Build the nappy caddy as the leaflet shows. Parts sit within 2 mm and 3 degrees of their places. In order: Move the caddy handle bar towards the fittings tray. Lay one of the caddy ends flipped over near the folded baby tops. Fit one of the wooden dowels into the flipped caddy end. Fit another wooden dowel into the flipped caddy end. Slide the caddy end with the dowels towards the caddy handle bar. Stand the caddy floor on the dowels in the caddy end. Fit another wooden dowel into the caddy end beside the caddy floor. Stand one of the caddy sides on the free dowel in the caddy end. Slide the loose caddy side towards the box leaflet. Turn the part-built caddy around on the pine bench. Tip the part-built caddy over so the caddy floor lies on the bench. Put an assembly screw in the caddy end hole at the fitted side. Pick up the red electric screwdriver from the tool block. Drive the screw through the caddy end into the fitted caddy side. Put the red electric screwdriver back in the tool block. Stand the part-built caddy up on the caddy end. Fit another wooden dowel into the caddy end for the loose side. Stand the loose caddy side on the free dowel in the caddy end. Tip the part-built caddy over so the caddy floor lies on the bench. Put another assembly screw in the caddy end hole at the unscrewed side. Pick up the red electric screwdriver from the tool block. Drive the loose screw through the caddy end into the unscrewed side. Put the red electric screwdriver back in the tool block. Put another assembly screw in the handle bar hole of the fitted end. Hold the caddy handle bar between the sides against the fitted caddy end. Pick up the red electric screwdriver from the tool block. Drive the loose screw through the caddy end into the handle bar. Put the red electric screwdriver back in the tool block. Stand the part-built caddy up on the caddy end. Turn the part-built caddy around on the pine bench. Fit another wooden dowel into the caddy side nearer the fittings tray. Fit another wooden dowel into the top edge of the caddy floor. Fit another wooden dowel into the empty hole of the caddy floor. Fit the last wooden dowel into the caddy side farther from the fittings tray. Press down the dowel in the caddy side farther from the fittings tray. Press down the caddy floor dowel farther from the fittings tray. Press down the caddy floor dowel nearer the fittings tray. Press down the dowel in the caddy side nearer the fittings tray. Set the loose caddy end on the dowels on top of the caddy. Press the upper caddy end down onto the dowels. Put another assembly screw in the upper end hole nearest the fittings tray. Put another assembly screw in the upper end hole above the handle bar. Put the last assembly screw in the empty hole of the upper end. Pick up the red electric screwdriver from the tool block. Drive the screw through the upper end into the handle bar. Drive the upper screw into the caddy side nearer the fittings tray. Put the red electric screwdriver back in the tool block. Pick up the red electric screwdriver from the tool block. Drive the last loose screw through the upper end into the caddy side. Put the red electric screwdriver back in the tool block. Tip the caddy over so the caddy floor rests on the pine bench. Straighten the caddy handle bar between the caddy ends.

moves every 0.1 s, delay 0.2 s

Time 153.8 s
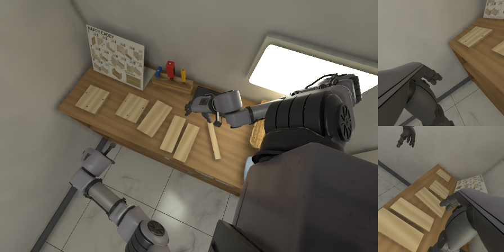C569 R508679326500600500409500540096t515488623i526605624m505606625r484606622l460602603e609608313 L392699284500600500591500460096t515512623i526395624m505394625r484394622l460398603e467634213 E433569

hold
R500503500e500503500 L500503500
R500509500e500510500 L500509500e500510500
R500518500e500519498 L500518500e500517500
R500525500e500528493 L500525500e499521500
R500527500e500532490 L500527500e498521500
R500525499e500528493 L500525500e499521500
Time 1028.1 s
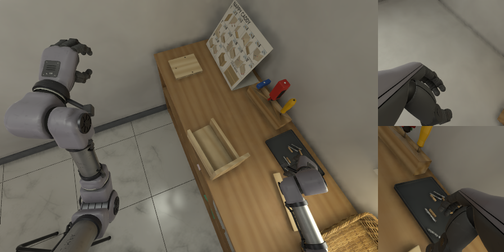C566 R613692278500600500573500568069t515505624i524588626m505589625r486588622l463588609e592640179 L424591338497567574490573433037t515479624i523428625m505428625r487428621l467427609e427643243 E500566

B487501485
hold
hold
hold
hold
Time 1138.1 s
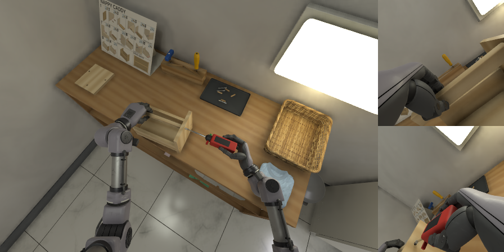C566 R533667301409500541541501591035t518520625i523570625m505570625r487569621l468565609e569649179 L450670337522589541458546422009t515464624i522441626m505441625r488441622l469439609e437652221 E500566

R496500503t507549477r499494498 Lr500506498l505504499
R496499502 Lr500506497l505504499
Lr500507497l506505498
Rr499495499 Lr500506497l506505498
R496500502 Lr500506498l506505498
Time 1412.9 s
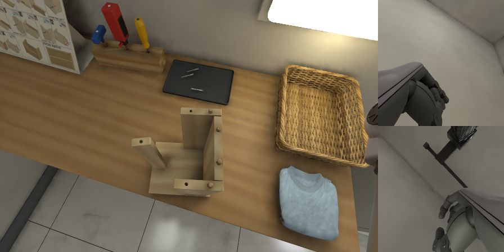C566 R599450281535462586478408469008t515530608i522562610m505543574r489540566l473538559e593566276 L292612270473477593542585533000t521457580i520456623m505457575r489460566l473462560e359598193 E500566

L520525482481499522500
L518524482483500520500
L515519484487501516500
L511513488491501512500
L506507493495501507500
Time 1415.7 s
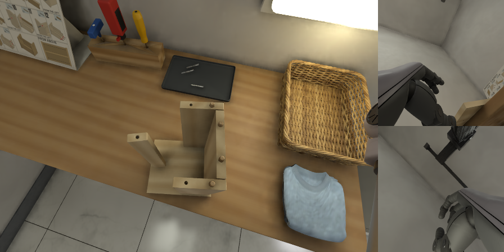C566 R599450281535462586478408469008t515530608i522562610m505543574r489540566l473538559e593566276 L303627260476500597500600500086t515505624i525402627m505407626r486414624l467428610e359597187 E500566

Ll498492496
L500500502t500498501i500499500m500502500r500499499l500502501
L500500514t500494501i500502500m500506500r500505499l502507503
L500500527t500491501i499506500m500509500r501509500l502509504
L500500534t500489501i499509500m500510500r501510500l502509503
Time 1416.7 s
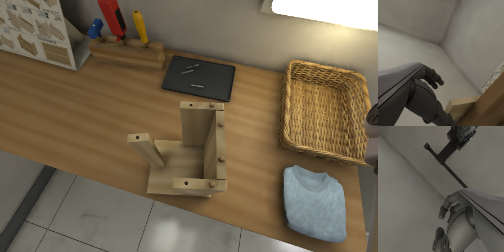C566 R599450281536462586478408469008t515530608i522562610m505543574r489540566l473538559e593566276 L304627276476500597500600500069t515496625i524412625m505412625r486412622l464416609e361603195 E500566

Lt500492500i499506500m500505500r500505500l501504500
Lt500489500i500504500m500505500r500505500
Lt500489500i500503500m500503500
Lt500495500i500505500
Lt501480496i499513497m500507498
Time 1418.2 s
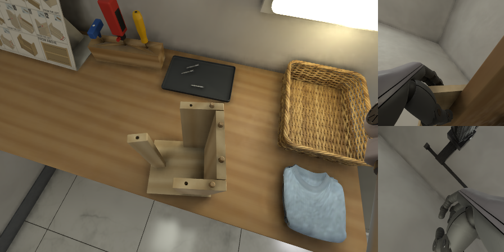C566 R599450281536462586478408469008t515530608i522562610m505543574r489540566l473538559e593566276 L299627295476500597500600500040t515481625i523426625m505426625r487426622l466425609e364609218 E500566

L500500500500501500500
L500500500
hold
hold
Lt500496499i500501500m500501500r500502500l500502500
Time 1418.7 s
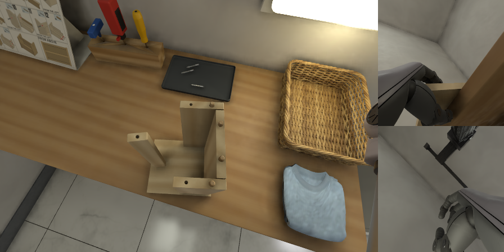C566 R599450281535462586478408469008t515530608i522562610m505543574r489540566l473538559e593566276 L299627296477500597500600500040t515481625i523426625m505426625r487426622l466425609e365608220 E500566

Lt500493499i500504500m500505500r500505500l501505500
Lt500494500r500505500l501505500
Li500504500m500505500r500505500l501505500
Lt500497500i500504500m500505500r500506500l501505500
Lt500496500i500504500m500505500r500505500l501505500
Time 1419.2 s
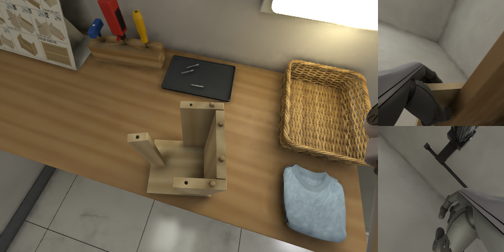C566 R599450281535462586478408469008t515530608i522562610m505543574r489540566l473538559e593566276 L299627296477500597500600500030t515475624i523429625m505430625r487430622l467429609e365608220 E500566

Lt500496500i500504500m500505500r500506500l501505500
Lt500496500i500504500m500505500r500506500l501504500
Lt499496500i500504500m500505500r500506500l501504500
Lt499496500i500504500m500505500r501506500l501504500
Lt500496500i500504500m500505500r500501500l501504500
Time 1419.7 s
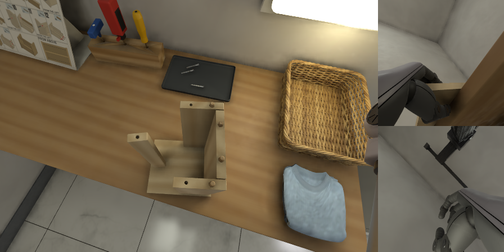C566 R599450281535462586478408469008t515530608i522562610m505543574r489540566l473538559e593566276 L299627295477500597500600500019t516470624i522435625m505437625r488439622l468436609e365608220 E500566

Lt500495500i500504500m500500499r500500499l501504500
Lt501500500i500504500m500499500l501504500
Li500505500l500501500
Lt502482494i499508497m500507498r500503499l500502500
Lt504464483i499517493m500512496r500504499l500503499
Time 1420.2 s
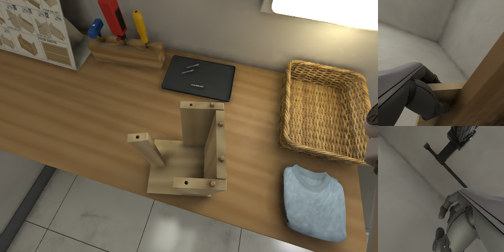C566 R599450281535462586478408469008t515530608i522562610m505543574r489540566l473538559e593566276 L299627295477500597500600500014t515468625i522440626m505439626r488439622l469441610e365608220 E500566

Lt507453471i498524487m500515493r500506498l500504499
Lt507455472r500506498l500504499
Li498524488r501507498l500504499
Ll500504499
Ll500504499
L499498500l500504499
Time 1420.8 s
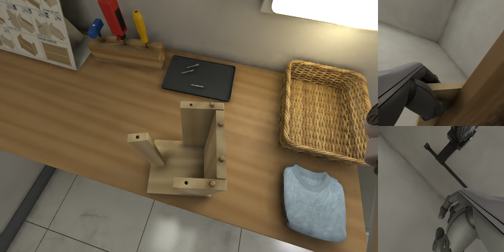C566 R599450281535462586478408469008t515530608i522562610m505543574r489540566l473538559e593566276 L299627295477500597499600500009t515464624i522441625m505441625r488441622l469441609e365608220 E500566

L499489499
L499478499
L500471499
L499470500t506457474i498527487m500515493r501507497l499502500
L500475501
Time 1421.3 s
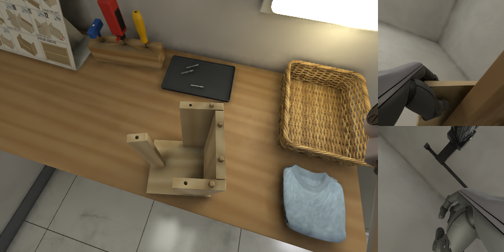C566 R599450281535462586478408469008t515530608i522562610m505543574r489540566l473538559e593566276 L299620295477500597500600500008t516463623i522439626m505441625r488442622l470443609e361605210 E500566

L501481502
L501489500l500503499
hold
hold
Li498528486l499502500
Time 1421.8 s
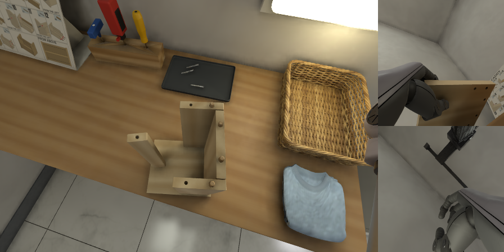C566 R599450281535462586478408469008t515530608i522562610m505543574r489540566l473538559e593566276 L299612295477501597500600499008t516463623i522439626m505441626r488442621l470443609e358598204 E500566

Lt505458475l499501500
R500498500 L500497500m500515492l499502500
R500494500e500494500 L500493500t504458475l499503499e500494500
R500489500e500489500 L500488501l499503499e500489500
R500485500e501485500 L500484501l499503499e501485501
R500481501e500481500 L500481500l499501500e500481500
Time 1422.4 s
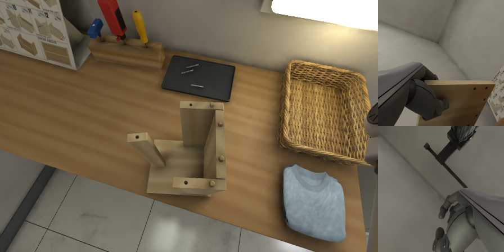C566 R599449281535462586478408469008t515530608i522562610m505543574r489540566l473538559e593564276 L299612295477500597500600500008t516463623i522439626m505441625r488442621l470443609e358597204 E500566

R500476500e498476501 L500476500l499501500e499477499
R499475500e496474502 L500474500l499501500e498475498
R499477500e498477501 L499476500l499502499e499477499
R500477500e499477500 L499476500l499503499e500477500
R500480500e501480499 L500479500l499502499e500480500
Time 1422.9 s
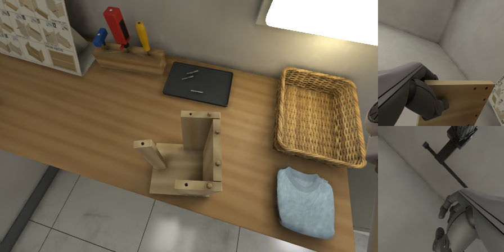C566 R599448282535463586478408469008t515530608i522562610m505543574r489540566l473538559e592562276 L299610295477500597500600500008t516463623i522439626m505441625r488442621l470443609e357595204 E500566

R500479500e500479500 L500478500l499501500e500479500
R500481500e501481500 L500480500l499501500e501481500
R500480500e501480500 L500479500t503459476l499501500e501480500
R500480500e500480500 L500479500l499502500e500480500
R500481500e500481500 L500480500l499502500e500481500
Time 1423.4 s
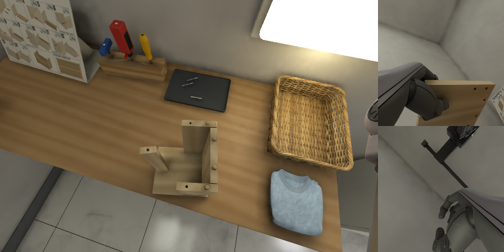C566 R599448281535462586478408469008t515530608i522562610m505543574r489540566l473538559e592563276 L299610295477500597500600500008t516463623i522439626m505441625r488442621l470443609e357595204 E500566

R499481500e500481500 L500480501l499502499e500481500
R499480500e501480500 L500479500l499503499e501481501
R500478500e501478500 L500477500l499503499e501478500
R500478500e501478499 L500477500l499501500e500478500
R500478500e500478500 L500477500l498501500e500478500
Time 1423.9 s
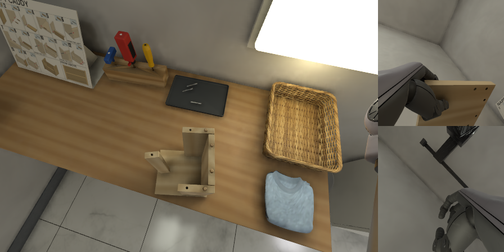C566 R599448281535462586478408469008t515530608i522562610m505543574r489540566l473538559e592562276 L299610295477500597500600500008t516463623i522439626m505441625r488442621l470443609e357595204 E500566

R500477500e499477500 L500476500l499501500e500478500
R500478500e500478500 L500477500l499502500e500478500
R500480500e501480500 L499479500l499502500e501480501
R500480500e500480500 L499480500m500516492l499502499e500481500
R500480500e500480500 L500479500l499503499e500480500
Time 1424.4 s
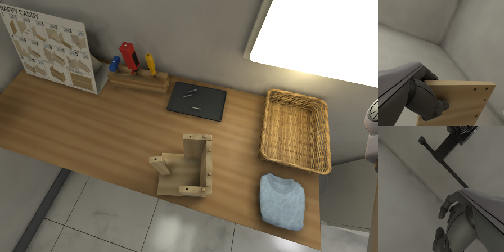C566 R599448281535462586478408469008t515530608i522562610m505543574r489540566l473538559e592563276 L299610295477500597500600500008t516463623i522439626m505441625r488442621l470442609e357595204 E500566

R499480500e500480500 L500479501l499503499e500480500
R500480500e501481500 L500479500l498501500e501481500
R500479500e500479500 L500478500l498501500e500479500
R500480500e501480500 L500479500l498501500e500480500
R500481500e500481500 L500480500l498502500e501481500
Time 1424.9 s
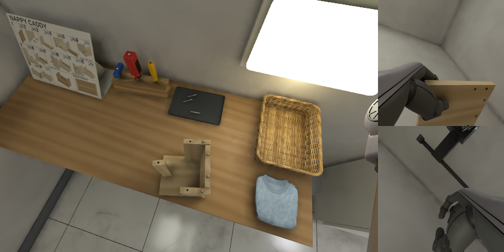C566 R599448281535462586478408469008t515530608i522562610m505543574r489540566l473538559e592562276 L299610295477500597500600500008t516463623i522439626m505441626r488442621l470442609e357595204 E500566

R500480500e500480500 L500480500t503459477l498502500e500481500
R500480500e501481500 L500480500l498502499e501481500
R499483500e502483499 L500482500l498503499e502483502
R500486500e505487498 L500485500l498502499e503486503
R500490500e504491498 L500489500l498501500e502490502
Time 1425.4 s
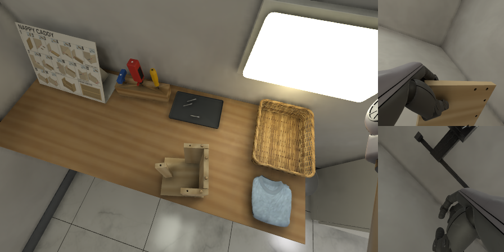C566 R599448281535462586478408469008t515530608i522562610m505543574r489540566l473538559e592563276 L299610295477500597500600500008t515463624i522440625m505441625r488442621l470442609e358596204 E500566

R500495501e502495499 L499494500l498501500
L500497500501500500500l498501500
R500499500 Ll498502500
L500499500l498502500
Ll498502500
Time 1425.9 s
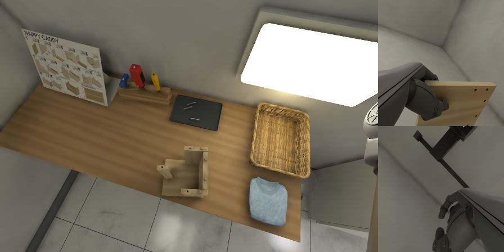C566 R599450281535462586478408469008t515530608i522562610m505543574r489540566l473538559e593566276 L299612295477500597500600500008t515464624i522440625m505441625r488442621l470442609e358599204 E500566

Ll498502500
Ll498502499 B497499497
Ll498503499 B492495490
Ll498502499 B483490480
Ll498501500 B474485470
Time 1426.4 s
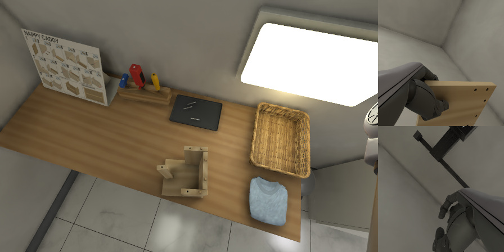C566 R599450281535462586478408469008t515530608i522562610m505543574r489540566l473538559e594566274 L299612296477500597500600500008t515464624i522440625m505441625r488442621l470442609e359599205 E500566

Ll498501500 B465481460
Ll498501500 B458478451
Ll498501500 B452475444
Ll498501500 B446472438
Ll498501500 B441470433
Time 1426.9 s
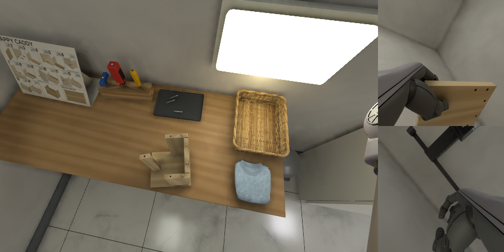C566 R599450281535462586478408469008t515530608i522562610m505543574r489540566l473538559e597566271 L299612296477500597500600500008t515464624i522440625m505441625r488442621l470442609e360599205 E500566

Lt504459477l498502500 B438468428
Li498528486l498502500 B435467425
Ll498502500 B433467423
Ll498502499 B434468425
Ll498503499 B435468425
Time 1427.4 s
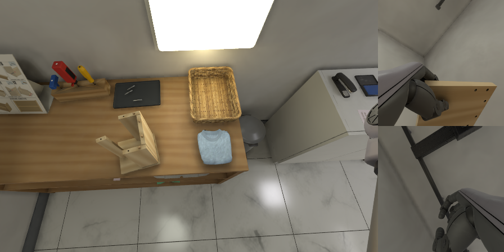C566 R599450281535462586477408469008t515530608i522562610m505543574r489540566l473538559e597566270 L299612296477500597500600500008t515464624i522440625m505441625r488442621l470442609e360599205 E500566

Ll498502500 B439469430
Ll497501500 B445472436
Lm500516491l497501500 B450474441
Ll497502499 B456477448
Ll497502500 B463480456
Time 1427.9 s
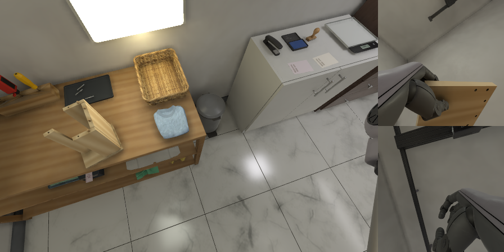C566 R599450281535462586477408469008t515530608i522562610m505543574r489540566l473538559e596566271 L299612295477500597500600500008t515464624i522440625m505441625r488442621l470442609e360599205 E500566

Ll497501500 B470484465
Li498528485l497501500 B479488475
Ll497502500 B488493486
Ll497502500
Ll497502500
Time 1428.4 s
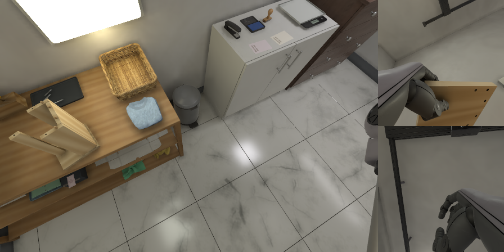C566 R599450281535463586478408469008t515530608i522562610m505543574r489540566l473538559e594566275 L299612295477500597500600500008t515464624i522440625m505441625r488442621l469441609e358598205 E500566

Ll497502499
Ll497502499
Ll497502500
Ll497500500
Ll497500500
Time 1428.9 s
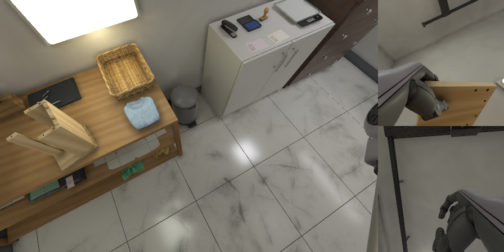C566 R599450281535462586478408469008t515530608i522562610m505543574r489540566l473538559e593566276 L299612295477500597500600500008t515464624i522440625m505441625r488442621l470442608e358598205 E500566

Ll497502500
Lt504459477l497501500
Ll497501500
R500501501 Ll497502500
R496510507496499501500 L503499500l497502500
R491522516490497502500 L507500500501502501500l497501500
R486536523486496502500 L513500500501504502500l497502500
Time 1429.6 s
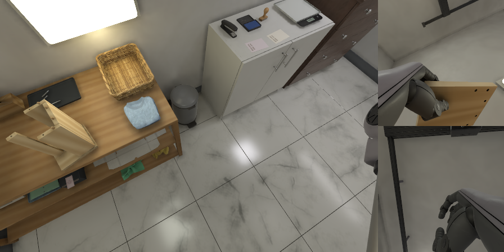C566 R599451282535464586478407470008t515530608i522562610m505543574r489540566l473538559e593567276 L300612295477500597500600500008t515464624i522440625m505441625r488442621l469441609e358598204 E500566

R485546527484496503500 L517501500502504502500l497502500
R485551527483496503500 L522502500502505502500l497502500
R485553527483495503500 L525502500502506502500l497502500
R486554526484496503500 L526502500502507502500l497502499
R486555526484496503500 L527503500503507503500l497502499
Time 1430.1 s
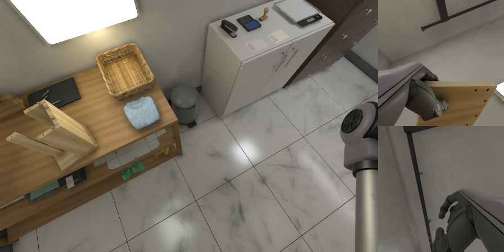C566 R592475296530490595484401494008t515530608i522562610m505543574r489540566l473538559e590580277 L309613295485497599497600502008t515464624i522440625m505441625r488442621l470441609e358597201 E500566

R487554524485496502500 L526503500503507503500l497502500
R488555523485496502500 L527503500502507502500l496500500
R488556523485496503500 L527503499502507502500l496501500
R488556522486496503500 L526502500502507503500l497502500
R489556522487496502500 L526502500503507503500l496501500
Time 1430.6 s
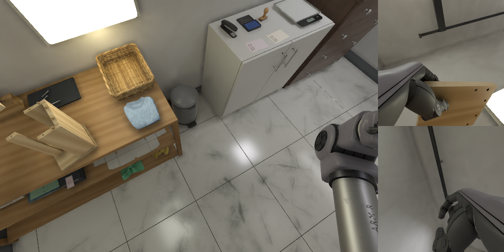C566 R585505308523517596489403520008t515530608i522562610m505543574r489540566l473538559e587599273 L324615295497494600494600506008t515464624i522440625m505441625r488442621l469441609e358596199 E500566

R489557522487497502500 L527503500503507502500l496501500
R489556520488497502500 L526503500502507502500l497502500
R489557520488497502500 L526503500502507503500l496502500
R490557520488497502500 L525502500502507503500l496502500
R490559520488497502500 L526503500502507502500l497502500
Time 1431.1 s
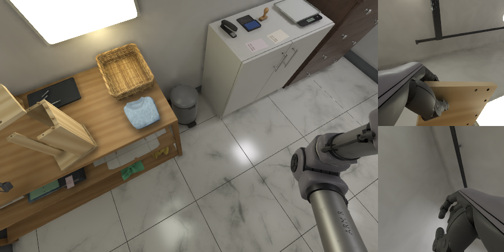C566 R579535319517537591491408539008t515530608i522562610m505543574r489540566l473538559e580619264 L338616295509491599490599510008t515464624i522440625m505441625r488442621l469441609e358597198 E500566

R490558519488497502500 L524503501502507502500l496502500
R490557519489497502500 L521504500502506502500l496502500
R490560520489497502500 L517506500502504501500l496502499
R491559518489497502500 L511509500502503501500l496502499
R492554516490497502500 L506511500l496502500
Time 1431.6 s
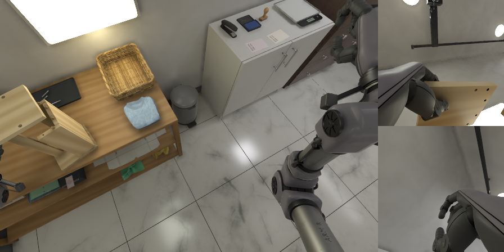C566 R574566329511556582492418557008t515530608i522562610m505543574r489540566l473538559e570635251 L350619294519488597489598514008t515464624i522440625m505441625r488442621l470441609e359600197 E500566

R493549515492497502500 L503510500l496500500
R494540512493498501500 L501509500l496500500
R495531508495499501500 L500508500l496501500
R498517504 Lt504459478l496501500
R499507502 L500501501
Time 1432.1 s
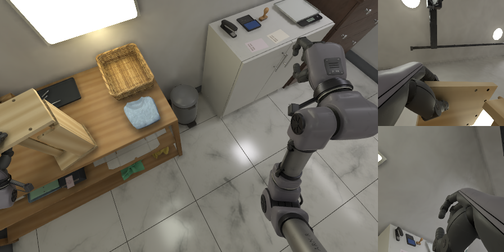C566 R571589335506567574492426567008t515530608i522562610m505543574r489540566l473538559e565643241 L351624294521487597488598515008t515464624i522440625m505441625r488442621l469440609e362606198 E500566

hold
hold
L500506500497500495500
L501512500495500492500
L501510499496499493500t506458477
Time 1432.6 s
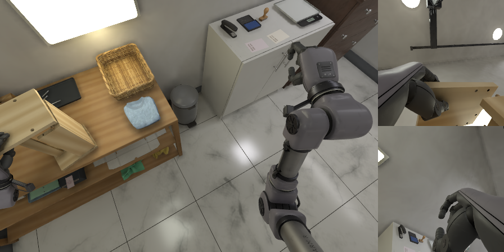C566 R571591336505567574492426567008t515530608i522562610m505543574r489540566l473538559e564643240 L351625294520489597490599513009t514465624i521441625m505441625r488442621l469440609e362607197 E500566

hold
hold
hold
L500500500
L500502500
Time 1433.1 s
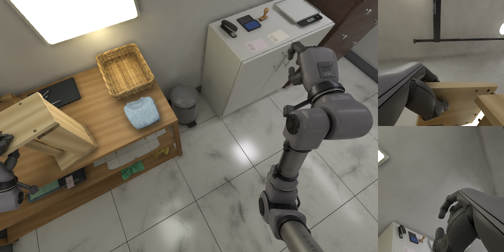C566 R571591336505567574492426567008t515530608i522562610m505543574r489540566l473538559e564643240 L352628294519492598496599509009t514465624i521441625m505441625r488442621l469440609e363607196 E500566

L500504500500500499500
L500505500499500499500
L500505500
L500506501
L500506501
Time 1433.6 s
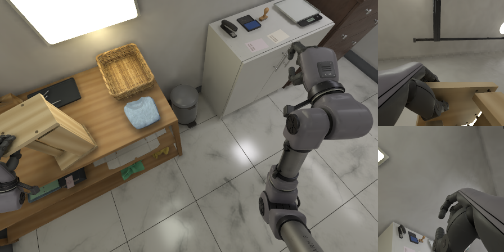C566 R571591336506567574492426567008t515530608i522562610m505543574r489540566l473538559e564643240 L352630294519493598497600508009t514465624i521441625m505441625r488442621l469440609e363609196 E500566

hold
hold
hold
L501501500500500500500t503471487i499518492m500510495r500504498
Lt501493498i500504499m500503499r500501500
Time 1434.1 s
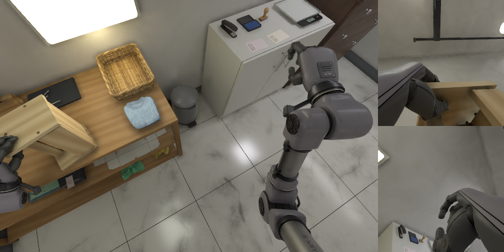C566 R571591336505567574492426567008t515530608i522562610m505543574r489540566l473538559e564643240 L352632294519493598497600508009t515465624i522441625m505441625r488442621l469441609e364611196 E500566

Lt500501500i500499500m500499500r500499500
Ll500499500
Lt499501500m500499500r500499500l500498500
Li500500499r500499500
Lt500503500i500497500m500497500r500496500l499496500
Lt500508500i501492500m500492500r499493500l498492501
Lt501511500i501488500m500488499r499490500l498489501
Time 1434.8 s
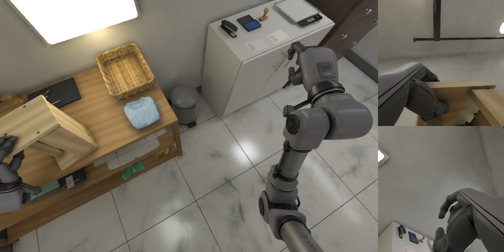C566 R571591336505567574492426567008t515530608i522562610m505543574r489540566l473538559e564643240 L352632294519493598497600508014t514467624i522438625m505439626r488440622l469439609e364611196 E500566

Lt500510500i501489500r499491500l498489501
Li500495500m500495500l499494500
Lt500502500i500500501r500497500l500498500
Li500502500
hold
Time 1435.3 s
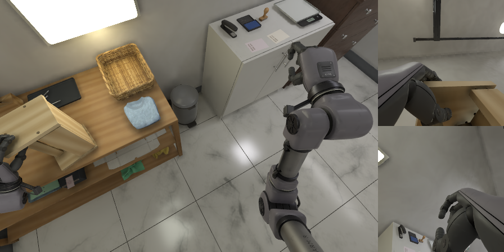C566 R571591336505567574492426567008t515530608i522562610m505543574r489540566l473538559e564643240 L352632294519493598497600508038t515479624i523426625m505427625r487428622l466426610e364611196 E500566

hold
hold
L497501487
L495502474
L493502464
L494502464
